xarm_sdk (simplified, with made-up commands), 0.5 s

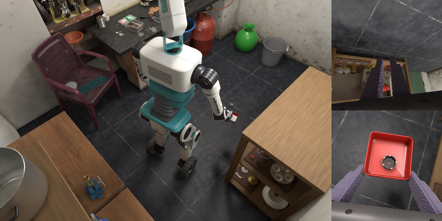R 422 -322 412, 48 0 -88, 0 -100 0, 90. L 324 196 423, 30 -68 -67, 91 41 0, 14. Base. Camera -788 -617 2040, 48 39 -79, 58 -81 -5
right.set_servo_cartesian([422.1, -321.5, 412.3, -179.8, -28.8, -0.3])
right.set_gripper_position(595)
left.set_servo_cartesian([324.2, 196.1, 423.3, -179.7, 48.0, 114.1])
left.set_gripper_position(93)
base.move(0.0, 0.0, 0.0)

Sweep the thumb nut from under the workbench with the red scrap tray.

right.set_servo_cartesian([422.8, -320.2, 412.3, -179.8, -28.9, -0.3])
right.set_gripper_position(576)
left.set_servo_cartesian([324.0, 196.7, 423.3, -179.7, 48.0, 114.1])
base.move(0.0, 0.0, -12.5)
